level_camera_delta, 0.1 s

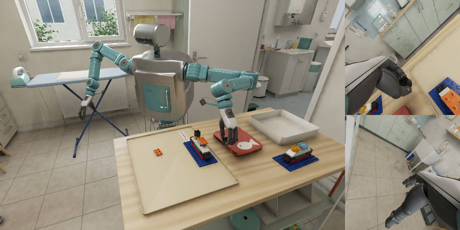R -607 608 1154, 0 100 0, -40 0 -92, 96, tips 15 -12 123, 21 106 124, 4 106 125. L 224 465 634, -1 100 0, -32 0 95, 23, tips 16 -26 124, 20 -65 125, 4 -64 125. Base. Camera 604, -1 47 88, 100 1 0

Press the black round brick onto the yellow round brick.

R500500500500500500500 L566500503501499499485t503472490i500518494m501511495
